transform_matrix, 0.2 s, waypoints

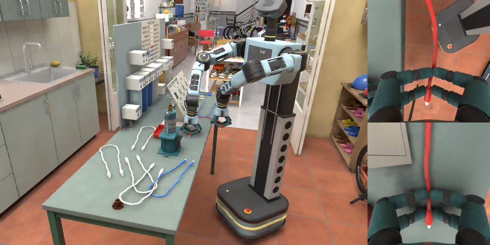R 503 -66 -10, 0 -1 -100, -74 67 -1, 0, tips 19 -8 107, 19 8 107, -19 12 106, -19 -12 106. L 329 -16 30, -1 -1 -100, -86 52 0, 0, tips 19 13 107, 19 -1 107, -19 -11 106, -19 11 108. Base. Camera 1235 1246 722, -42 -81 -40, -89 45 3
right matrix: -0.675 -0.738 -0.005 0.503 -0.738 0.675 -0.013 -0.066 0.013 -0.005 -1.000 -0.010; gripper: 0.000; thumb: 0.019 -0.008 0.107; index: 0.019 0.008 0.107; middle: -0.019 0.012 0.106; ring: -0.019 -0.012 0.106
left matrix: -0.517 -0.856 -0.005 0.329 -0.856 0.517 -0.009 -0.016 0.010 0.000 -1.000 0.030; gripper: 0.000; thumb: 0.019 0.013 0.107; index: 0.019 -0.001 0.107; middle: -0.019 -0.011 0.106; ring: -0.019 0.011 0.108
base: 0.000 0.000 0.000

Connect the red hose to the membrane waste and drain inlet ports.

right matrix: -0.675 -0.737 -0.009 0.501 -0.737 0.675 -0.013 -0.067 0.016 -0.002 -1.000 -0.016; thumb: 0.019 0.005 0.097; index: 0.019 -0.010 0.090; middle: -0.019 -0.006 0.091; ring: -0.019 0.007 0.091
left matrix: -0.517 -0.856 -0.006 0.330 -0.856 0.517 -0.008 -0.016 0.010 0.001 -1.000 0.030; thumb: 0.019 0.001 0.097; index: 0.019 0.015 0.089; middle: -0.019 0.006 0.091; ring: -0.019 -0.008 0.090
